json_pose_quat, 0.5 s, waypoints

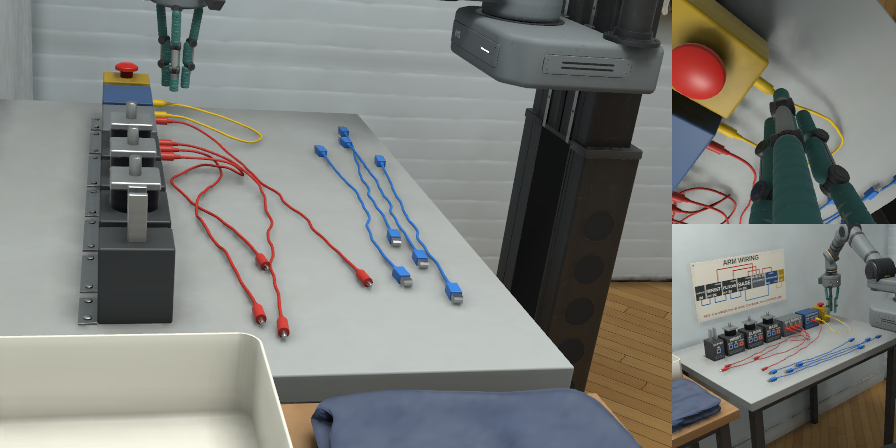R 633 -142 87, 1 -1 -100, -16 -99 1, 23. Base. Camera 756 1503 495, -24 -90 -37, -97 22 10
{"arm": {"position": [0.633, -0.142, 0.087], "rotation": [0.003, 0.997, -0.079, 0.005], "gripper": 0.023}, "base": [0.000, 0.000, 0.000]}

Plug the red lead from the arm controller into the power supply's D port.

{"arm": {"position": [0.575, 0.026, 0.100], "rotation": [0.001, 0.990, 0.144, 0.001]}}
